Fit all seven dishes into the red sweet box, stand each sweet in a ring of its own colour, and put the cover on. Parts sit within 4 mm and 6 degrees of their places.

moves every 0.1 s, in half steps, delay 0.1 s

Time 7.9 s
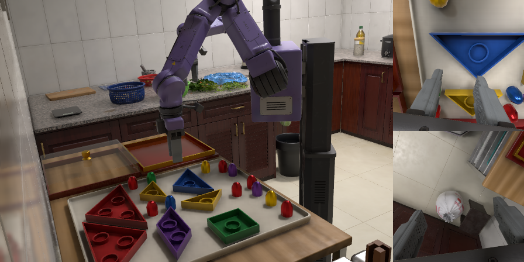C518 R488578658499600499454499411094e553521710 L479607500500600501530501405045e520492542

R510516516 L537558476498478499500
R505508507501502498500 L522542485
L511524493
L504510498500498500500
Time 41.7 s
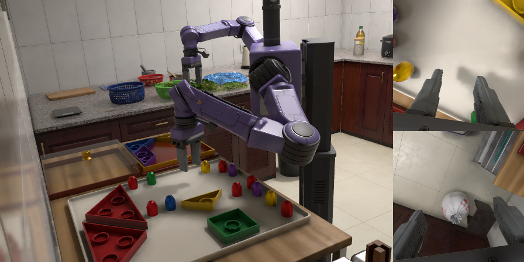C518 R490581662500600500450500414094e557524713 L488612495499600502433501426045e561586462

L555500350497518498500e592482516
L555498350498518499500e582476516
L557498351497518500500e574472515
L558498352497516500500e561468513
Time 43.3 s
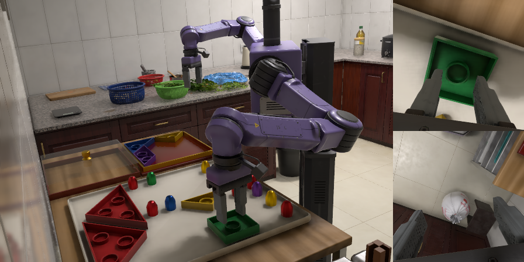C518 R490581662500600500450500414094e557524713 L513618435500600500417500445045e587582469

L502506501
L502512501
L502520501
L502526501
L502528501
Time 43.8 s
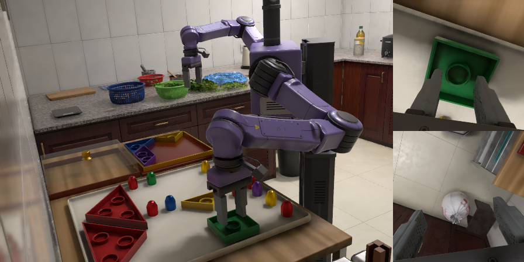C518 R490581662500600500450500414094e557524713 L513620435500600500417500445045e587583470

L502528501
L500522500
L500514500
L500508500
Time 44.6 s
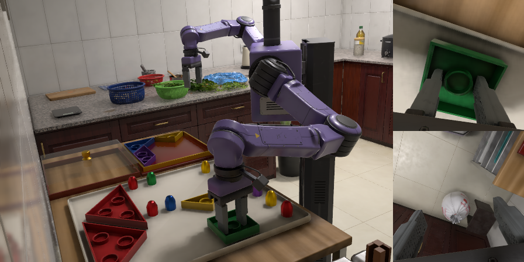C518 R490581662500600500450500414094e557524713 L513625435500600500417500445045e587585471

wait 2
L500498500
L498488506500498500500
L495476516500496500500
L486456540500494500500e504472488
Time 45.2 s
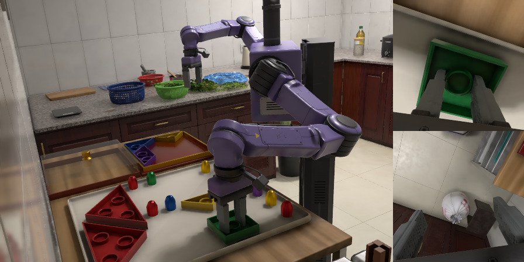C518 R490581662500600500450500414094e557524713 L513625435500600500417500444037e587585471

L476442565500490500500e504460482
L466434595500486500500e500446477
L458438615501484498500e491440473
L454452626501482498500e480446471
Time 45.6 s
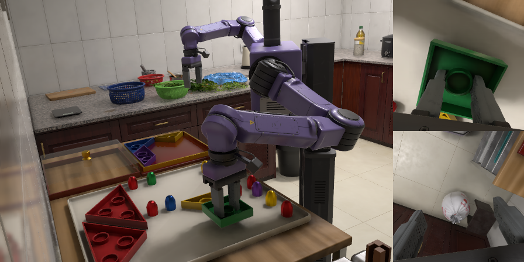C518 R490581662500600500450500414094e557524713 L510617443500600499420499440037e588580469

L451470632503480500500e470452471
L452486635503480500500e461456469
L452494635503480500500e449462468
L452498635502480501500
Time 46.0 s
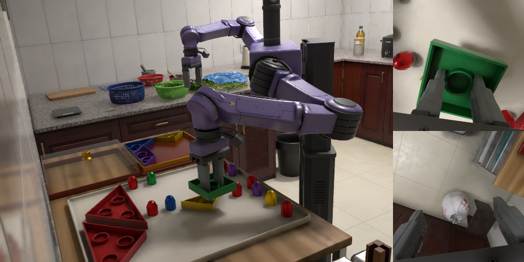C518 R490581662500600500450500414094e557524713 L502611463500600499426500432037e584571464

L452500635500480500500
L452500635500480500500
L452500635502480501500
L451500637502480501500
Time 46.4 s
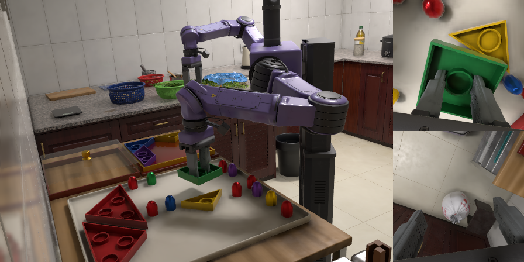C518 R490581662500600500450500414094e557524713 L494611484500600499434500425037e572565458

L451500637502480501500
L452500638503480500500
L452500635503480500500
L452500635502480501500
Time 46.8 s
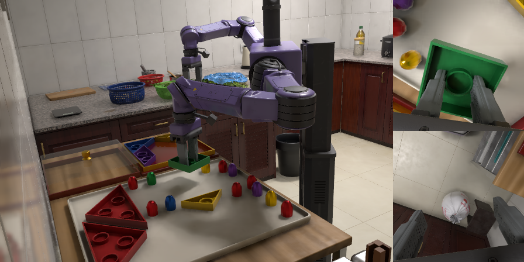C518 R490581662500600500450500414094e557524713 L485611506500600499443500418037e552559455

L452500635502480501500
L451498637502480501500
L451498637502480501500
L449498636502480501500
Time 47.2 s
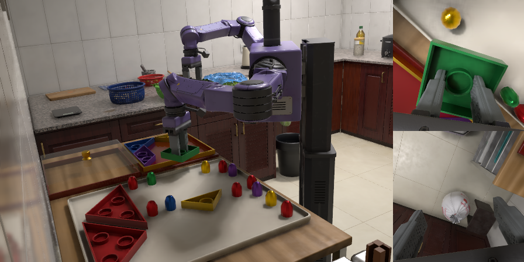C518 R490581662500600500450500414094e557524713 L478611527501600500452500412037e527554460

L449498636502480501500
L449498636502480501500
L451498637502480501500e392476608
L451498637500480503500e404482612
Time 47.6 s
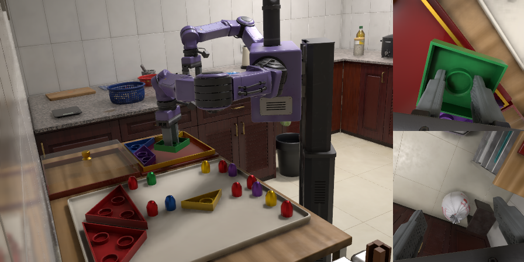C518 R490581662500600500450500414094e557524713 L469611548501600500462500408037e505549473

L452500635500480503500e414488618
L454504629502480501500e428492617
R500500500 L456512621502482501500e441496614
L463520601502484501500e455506599
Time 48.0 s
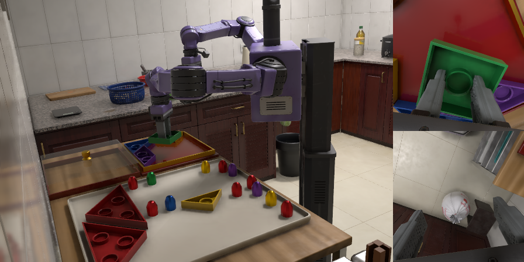C518 R490581662500600500450500414094e557524713 L461611569501600499472500404037e490546491

L470526580500488503500
L479526552
L486522530502496501500
L492514514
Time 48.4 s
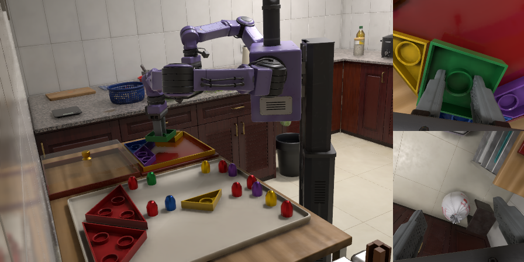C518 R490582662500600500450500414094e557524713 L456615583500600499479499402037e484547505

hold
hold
hold
L500500500
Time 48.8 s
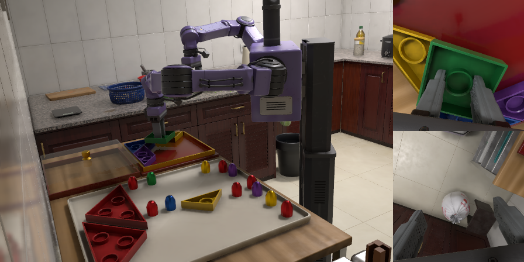C518 R490582662500600500450500414094e557524713 L455616585500600500480500402037e483548507

hold
L501502498
L501506498
L501510498
L501512498
L500512500
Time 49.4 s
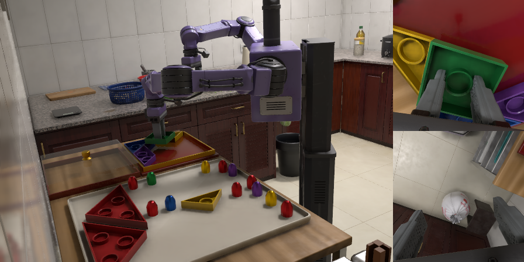C518 R490581662500600500450500414094e557524713 L455617585500600500480500402037e483548507

L500512500
L500512500
L500512500
L500512500
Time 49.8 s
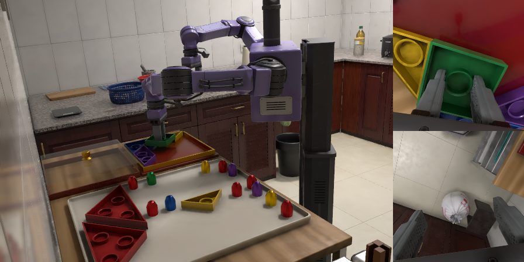C518 R490581662500600500450500414094e557524713 L455619585500600500480500402037e483549507

L499512502
L498512503
L498512503
L496514505
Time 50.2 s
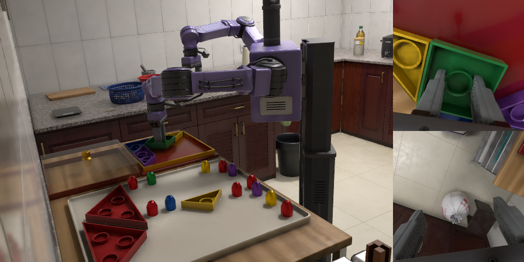C518 R490581662500600500450500414094e557524713 L455621585500600500480500402037e483550507

L498514503
L498512503
hold
hold
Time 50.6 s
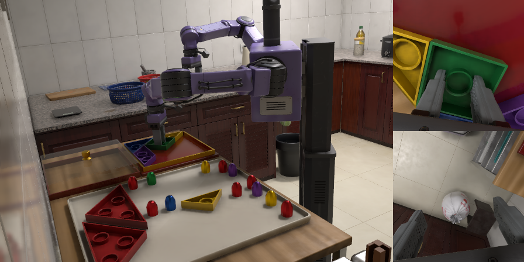C518 R490582662500600500450500414094e557524713 L455624585500600500480500402037e483551508

hold
hold
L500500500
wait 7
L500500500500500500510
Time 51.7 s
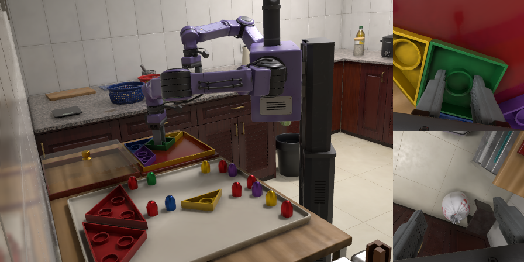C518 R490581662500600500450500414094e557524713 L455624585500600500480500402037e483551508

L500500500500500500508
L500498500
L500490500
L498478499
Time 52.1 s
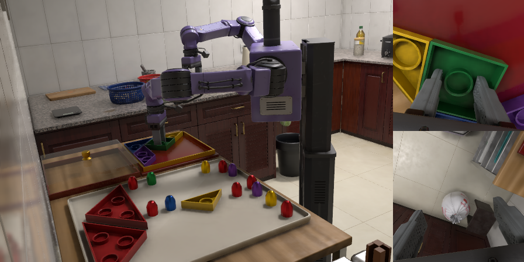C518 R490581662500600500450500414094e557524713 L455624585500600500480500402045e483551508

L501464496
L504456485
L513458464
L520470436500502500500e524490435
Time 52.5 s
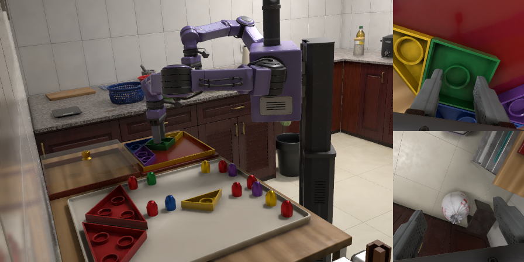C518 R490582662500600500450500414094e557524713 L455618584500600500480500402045e483548507

L529482405e538496407
L536492380500504500500e552504388
L541496367e567506380
L545500359498504499471e582512374
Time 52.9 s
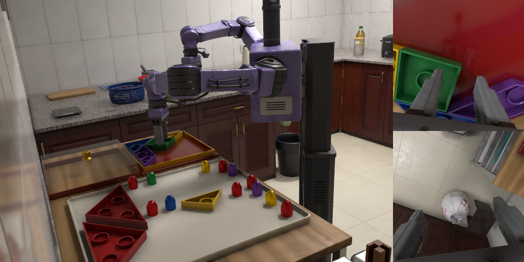C518 R490582662500600500450500414094e557524713 L459615570500600501479500402045e488547495

L546500358498504499500e593514382
L546500358498504499500e606520385
L546500358
L546500355498504499500
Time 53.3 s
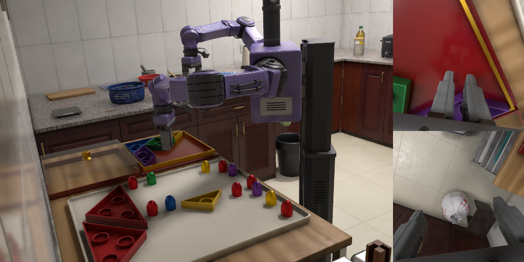C518 R490582662500600500450500414094e557524713 L467615547500600501477500403016e503549475

L546502355498504499500
L546502355
L546502358498504499500
L546502358498504499500
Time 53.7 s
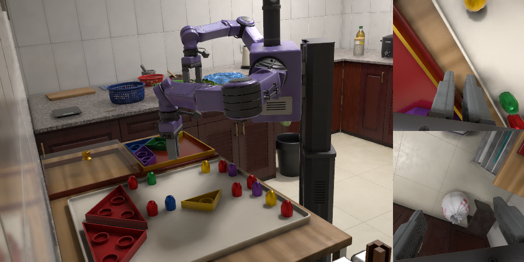C518 R490581662500600500450500414094e557524713 L475615522500600501475500403016e531555458

L544500357498504499500
L546500355498504499500e648532484
L546500355498504499500e641530496
L547502354497504500500
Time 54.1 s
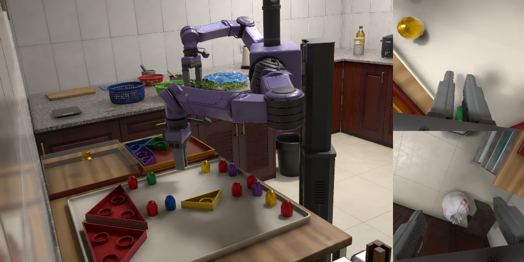C518 R490581662500600500450500414094e557524713 L481615502500600501473501404016e549560455

L546502355497504500500
L546502355498504499500
L543502358498504499500
L541504367498504499500
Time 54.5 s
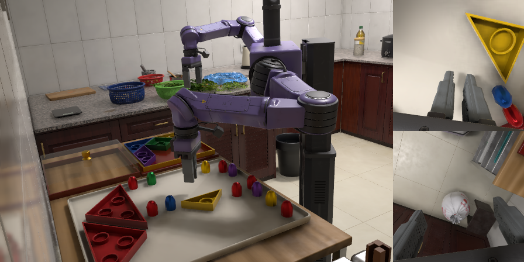C518 R490581662500600500450500414094e557524713 L489615480499600501471500404016e568565457

L535510388
L527516411e536522516
L519518441
L510516465
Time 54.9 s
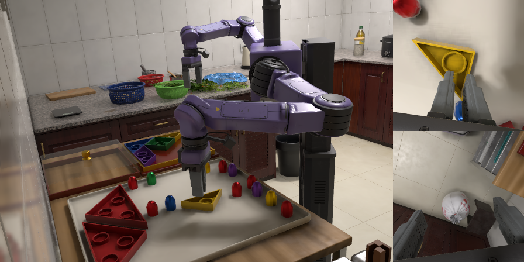C518 R490581662500600500450500414094e557524713 L494617462500600500469500405016e578568461

hold
hold
L501502498
hold
hold
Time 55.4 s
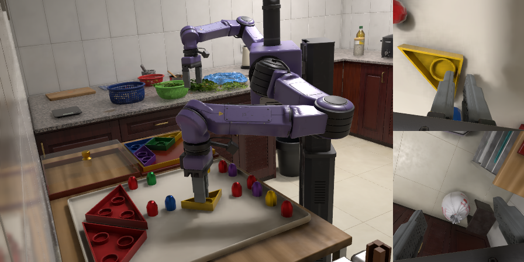C518 R490581662500600500450500414094e557524713 L495618459500600500469500405016e579570461

hold
L500504500500502500500
L499506502
L499512502
L499516502
L500518500
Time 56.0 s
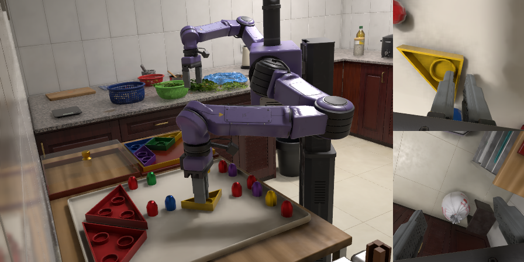C518 R490581662500600500450500414094e557524713 L495619459500600500469500405016e579570461

L500518500
L500514500
hold
L500504500
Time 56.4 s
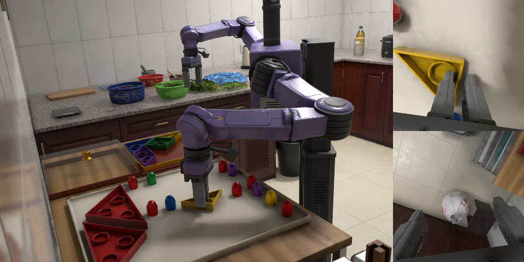C518 R490581662500600500450500414094e557524713 L495622459500600500468500405016e579571462

hold
hold
L500500500500500500484
hold
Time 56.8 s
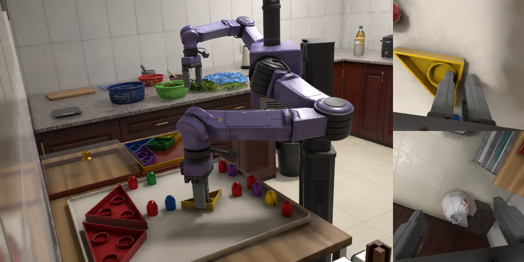C518 R490581662500600500450500414094e557524713 L495623459500600500468500405014e579571462

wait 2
L500498500
L498488506500498500500
L496476515500494500500
L490456535500486500500
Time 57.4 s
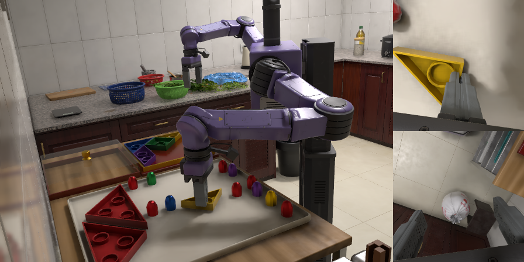C518 R490581662500600500450500414094e557524713 L495622460500600500469500405002e579571462

L483442558500476500500
L473434583500466500500
L467438599501458498500
L464454610501452498500e439466477
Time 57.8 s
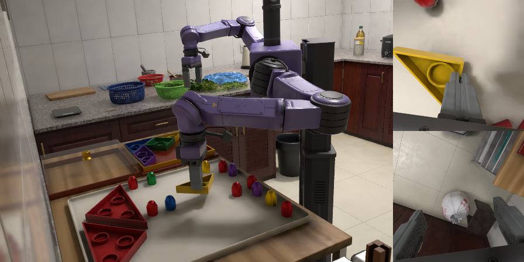C518 R490581662500600500450500414094e557524713 L492613469500600499482499402002e576566460

L465472615503450500500
L464486617502450501500
L464494617502450501500
L464498617500450500500
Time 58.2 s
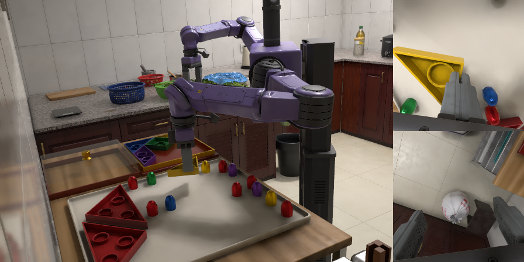C518 R490581662500600500450500414094e557524713 L486608487500600500509500400002e565561456

L463498618500450500500
L463500618500450500500
L464500617502450501500
L464500617502450501500
